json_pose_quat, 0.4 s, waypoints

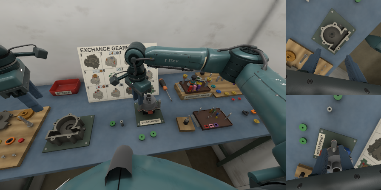R 447 -41 989, -1 0 -100, 86 51 -1, 26. L 399 288 1087, 1 -1 -100, -91 -42 -1, 58. Base. Head -9 45. Camera 110 -13 1353, 70 -11 -70, -15 -99 0
{"right": {"position": [0.447, -0.041, 0.989], "rotation": [0.005, -0.494, -0.869, 0.002], "gripper": 0.026}, "left": {"position": [0.399, 0.288, 1.087], "rotation": [0.000, -0.843, 0.538, -0.005], "gripper": 0.058}, "base": [0.000, 0.000, 0.000], "head": [-0.149, 0.780]}

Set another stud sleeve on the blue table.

{"right": {"position": [0.449, -0.046, 0.956], "rotation": [0.005, -0.532, -0.847, 0.002]}}
